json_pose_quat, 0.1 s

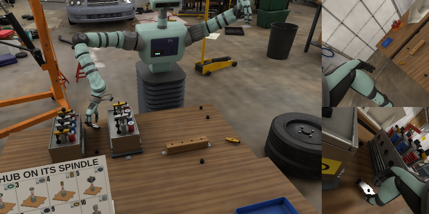R 453 -510 34, 0 0 -100, 72 -70 0, 31, tips 13 18 104, 20 61 105, 5 61 105. L 458 316 536, 0 0 -100, -100 0 0, 81, tips 13 10 103, 18 -89 104, 3 -90 105. Base. Camera 1622 -443 834, -82 22 -53, 27 96 -1
{"right": {"position": [0.453, -0.510, 0.034], "rotation": [0.000, -0.921, -0.389, 0.001], "gripper": 0.031, "thumb": [0.013, 0.018, 0.104], "index": [0.020, 0.061, 0.105], "middle": [0.005, 0.061, 0.105]}, "left": {"position": [0.458, 0.316, 0.536], "rotation": [0.001, -0.707, 0.707, 0.000], "gripper": 0.081, "thumb": [0.013, 0.010, 0.103], "index": [0.018, -0.089, 0.104], "middle": [0.003, -0.090, 0.105]}, "base": [0.000, 0.000, 0.000]}

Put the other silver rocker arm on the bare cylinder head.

{"right": {"position": [0.454, -0.511, 0.022], "rotation": [0.000, -0.918, -0.396, 0.001], "gripper": 0.030, "thumb": [0.013, 0.019, 0.104], "index": [0.020, 0.060, 0.105], "middle": [0.005, 0.060, 0.105]}, "left": {"rotation": [0.001, -0.707, 0.707, -0.001]}}
